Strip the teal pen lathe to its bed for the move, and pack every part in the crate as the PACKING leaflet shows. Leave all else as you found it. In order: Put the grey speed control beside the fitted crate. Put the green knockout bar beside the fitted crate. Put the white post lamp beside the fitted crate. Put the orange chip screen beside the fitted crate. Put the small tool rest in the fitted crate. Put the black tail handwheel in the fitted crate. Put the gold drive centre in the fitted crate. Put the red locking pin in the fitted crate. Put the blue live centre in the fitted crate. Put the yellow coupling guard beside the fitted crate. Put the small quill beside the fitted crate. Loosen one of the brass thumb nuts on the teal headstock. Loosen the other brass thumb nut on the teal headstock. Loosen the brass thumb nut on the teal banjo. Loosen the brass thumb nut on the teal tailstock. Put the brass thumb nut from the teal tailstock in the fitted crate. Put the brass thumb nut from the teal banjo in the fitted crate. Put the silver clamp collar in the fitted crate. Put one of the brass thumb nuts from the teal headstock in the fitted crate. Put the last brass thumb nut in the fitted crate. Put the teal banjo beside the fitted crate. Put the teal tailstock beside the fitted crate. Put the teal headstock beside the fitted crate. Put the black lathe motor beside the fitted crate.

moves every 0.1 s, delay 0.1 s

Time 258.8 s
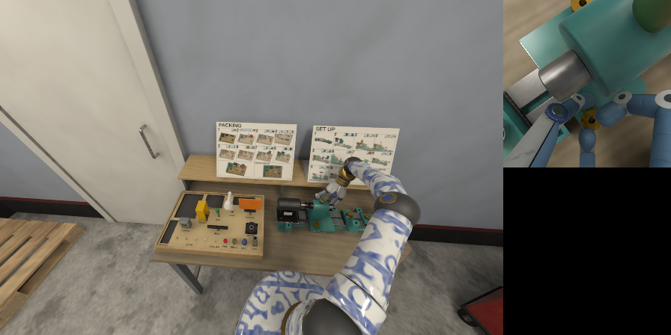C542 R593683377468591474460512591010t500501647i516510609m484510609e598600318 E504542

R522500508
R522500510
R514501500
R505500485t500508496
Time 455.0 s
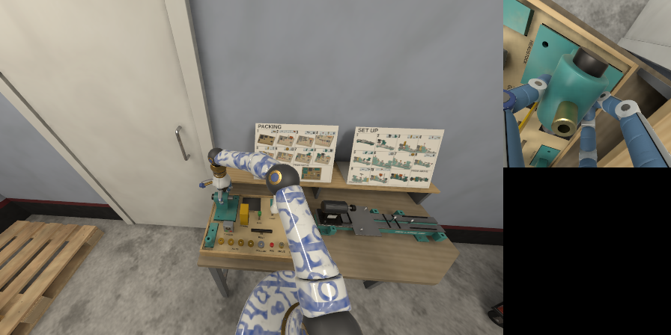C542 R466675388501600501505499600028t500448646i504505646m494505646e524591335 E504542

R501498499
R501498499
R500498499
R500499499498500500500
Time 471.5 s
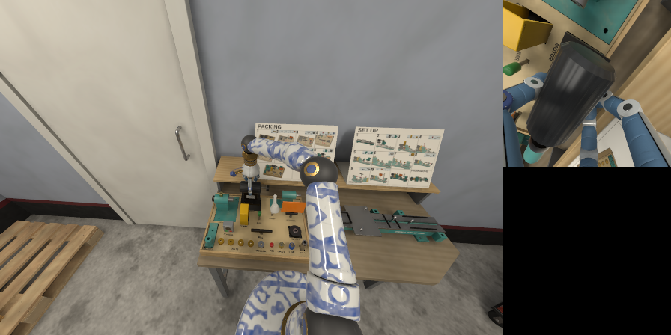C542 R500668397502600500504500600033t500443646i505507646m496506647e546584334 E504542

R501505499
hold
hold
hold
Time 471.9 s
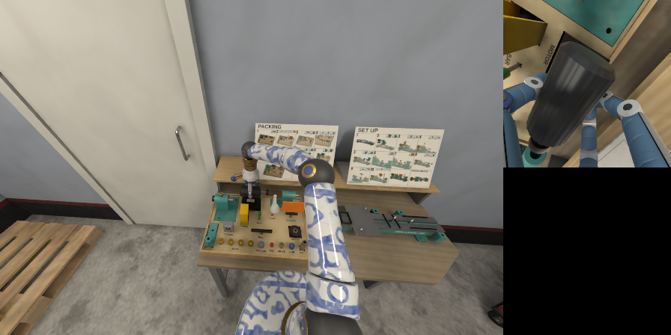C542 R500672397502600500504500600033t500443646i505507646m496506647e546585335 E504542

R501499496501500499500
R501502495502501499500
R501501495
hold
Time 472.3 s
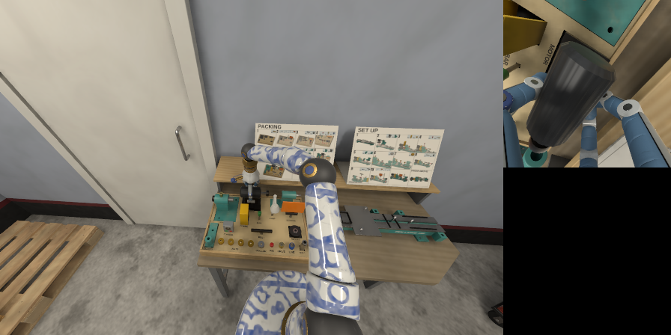C542 R501673396503600502505498600033t500443646i505507646m496506647e547584334 E504542

R501495499
hold
hold
hold
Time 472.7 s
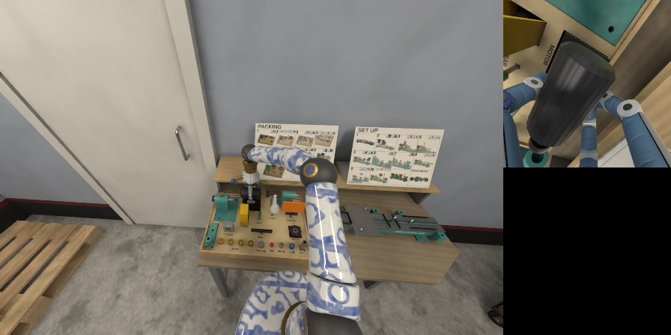C542 R501674396503600503505497600033t500443646i505507646m496506647e547584334 E504542

R500495498
R501495498
hold
hold
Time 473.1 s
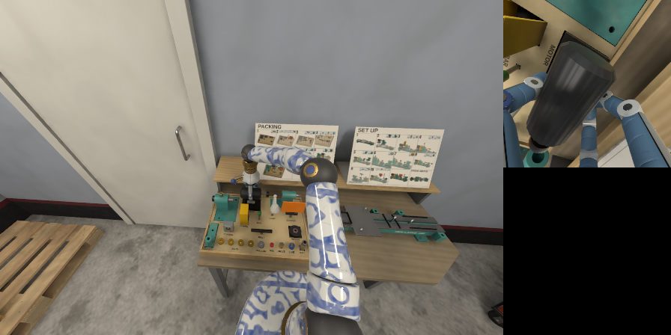C542 R501674396503600503505497600033t500443646i505507646m496506647e547584334 E504542

hold
R500496498
hold
R501498498
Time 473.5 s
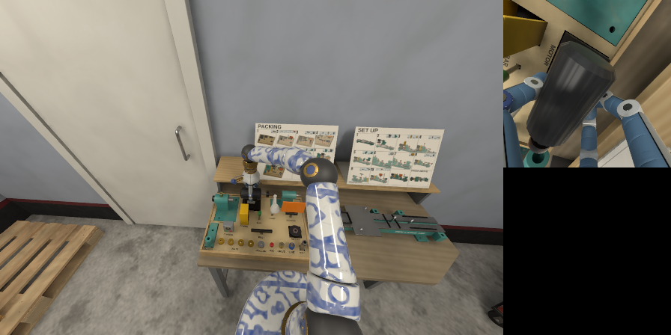C542 R501674395503600502505497600033t500443646i505507646m496506647e547584334 E504542

R501500498
R500500499
R500499499
R500499499
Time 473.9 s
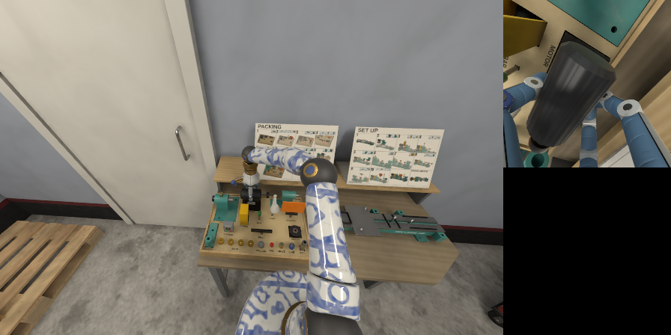C542 R501676395503600502505497600033t500443646i505507646m496506647e547584334 E504542

R500500499
R500500499
R500499499
R501498499498500500500
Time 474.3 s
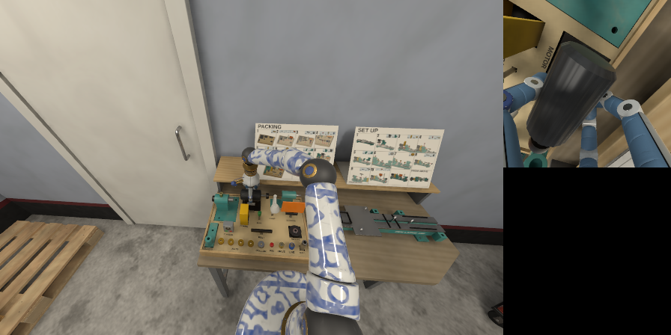C542 R501677395502600502505497600033t500443646i505507646m496506647e547585334 E504542

hold
hold
hold
R500501497500500500500t500535494i471480471m530479469
Rt500523498i496494492m505493491
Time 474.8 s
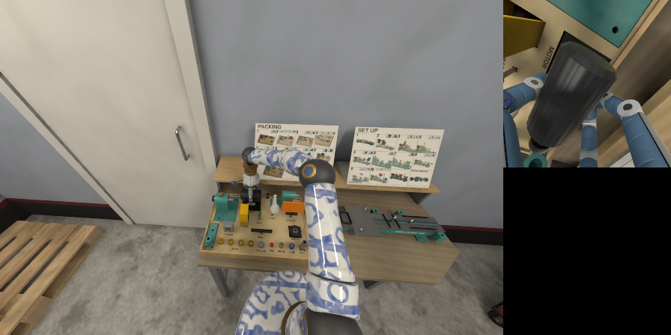C542 R501678395502600501505499600033t500443646i505507646m496506647e547586335 E504542

R500500496t500507501i529513501m471513501
R500500496t500501501i538518501m461519501
R500499497i542517500m457517500
R500500498
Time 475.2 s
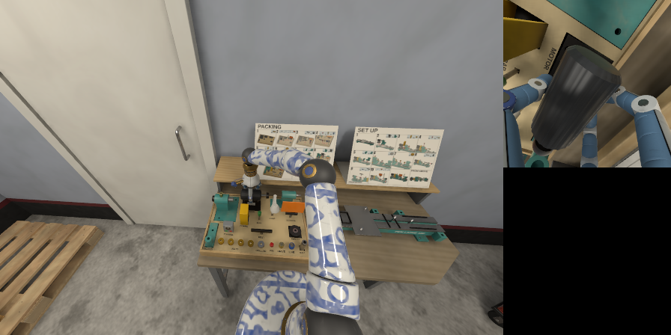C542 R501678394502600501505499600070t500447647i533521648m468521648e547585335 E504542

R500500498i510504499m490504498
R500499497i501500500m499500500
R500499497i498499501
R500500498
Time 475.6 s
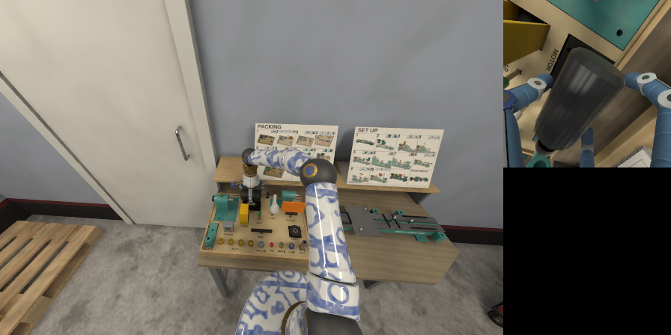C542 R501678393502600501505499600094t500446647i548528646m452528646e547584334 E504542

R500500498
R500500498
R500500498
R500500498
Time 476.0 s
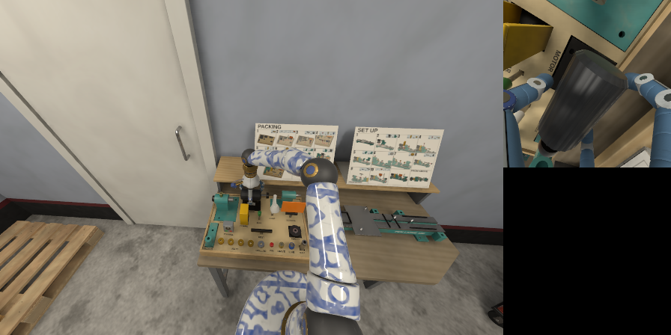C542 R501678393503600501505499600092t500446647i547527647m453527647e547584334 E504542

hold
R500499499
hold
hold
hold
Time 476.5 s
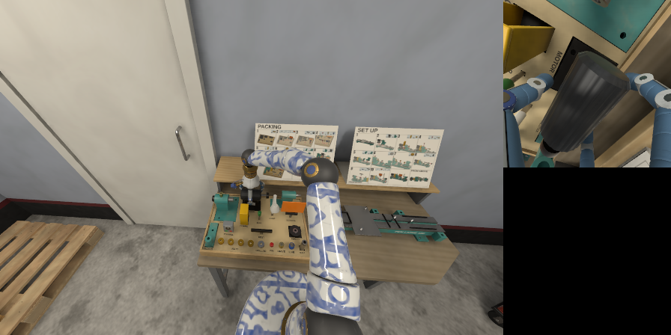C542 R501678392502600501505499600092t500446647i547527647m453527647e548584334 E504542

hold
R500500500
R500501501e502503501
Re502503501
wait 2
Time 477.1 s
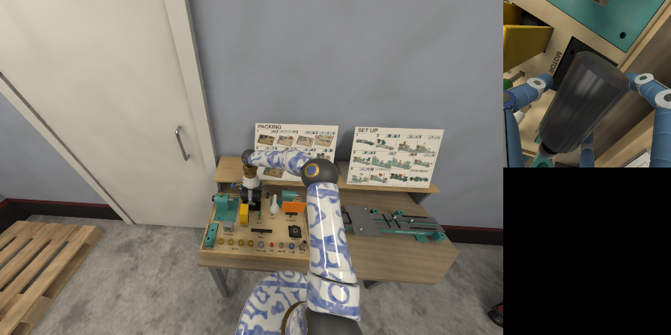C542 R501678392502600501505499600092t500446647i547527647m453527647e548584334 E504542

R500487500
R500473500
R500460499
R501453498e503480488
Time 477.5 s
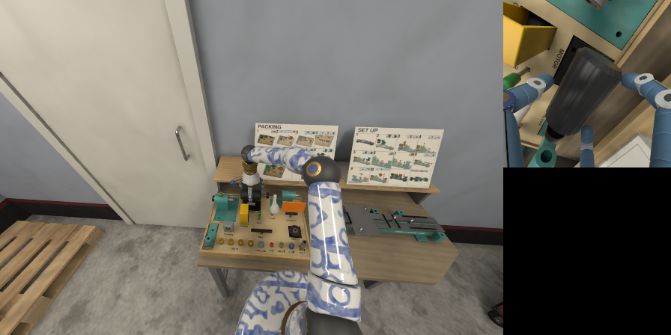C542 R501668392502600501505498600092t500446647i547527647m453527647e548579332 E504542

R512454492e512476484
R526459485t500496500i503502500m497502500e521472478
R538468478t500490500i508504500m492504500e528470472
R544476474t500486500i512507500m488507500e531471468
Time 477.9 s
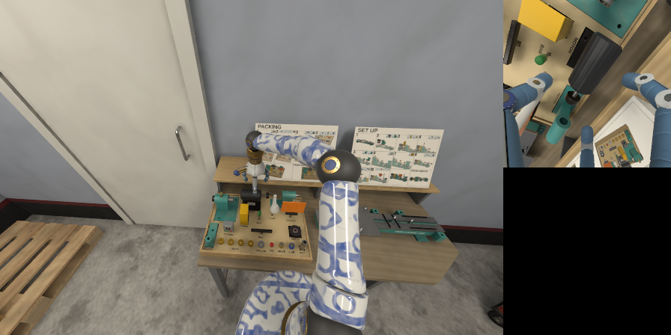C542 R508652388502600502505498600096t500444647i549528647m451528647e553571326 E504542

R547480473t500485500i514508500m486508500e531473465
R548481472t500483500i515509500m485509500e528475463
R548481472499499499500i512507499m488507499e524477461
R548481473t500493500e520479460
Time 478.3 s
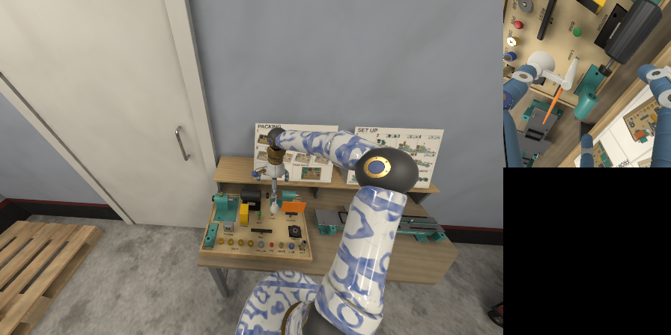C542 R527644377502600502505498600138t500423647i567538647m433538647e566559311 E504542

R545482474t500496500e516481461
R540484477t500498500e511485465
R530488483e507490474
R520493489e504494483
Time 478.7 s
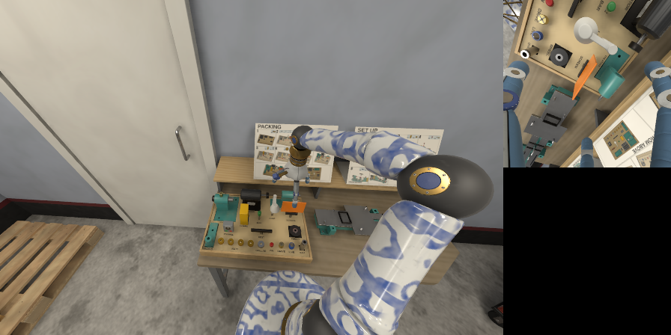C542 R545636367503600502505498600142t500418647i571541647m429541646e572551295 E504542

R510497494e502497492
hold
hold
hold
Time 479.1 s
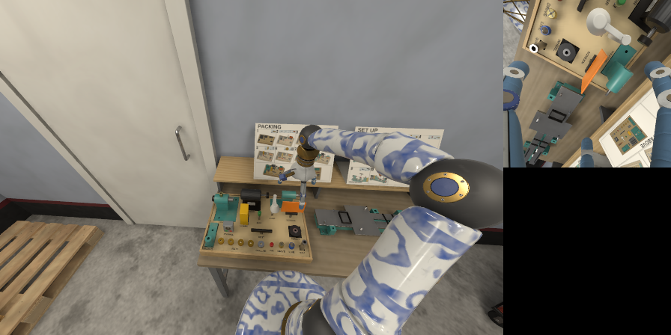C542 R549635364503600501505498600142t500418647i571541647m429541646e574549290 E504542

hold
hold
hold
hold
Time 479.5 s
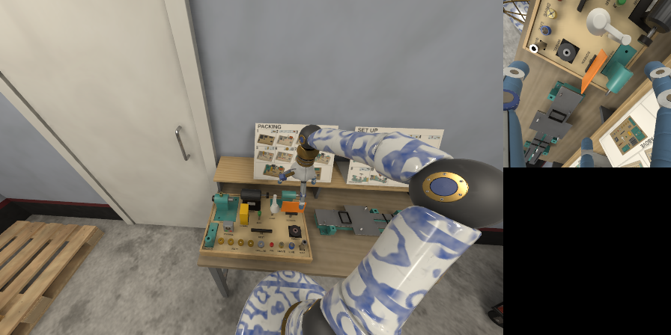C542 R549635364503600501505499600142t500418647i571541647m429541646e574549290 E504542

hold
hold
hold
hold
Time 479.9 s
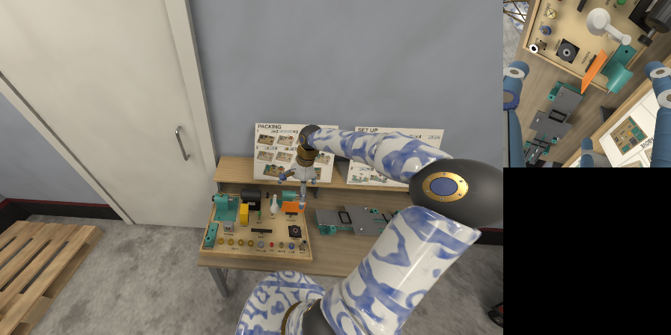C542 R549635364503600501505499600142t500418647i571541647m429541646e574549290 E504542

done
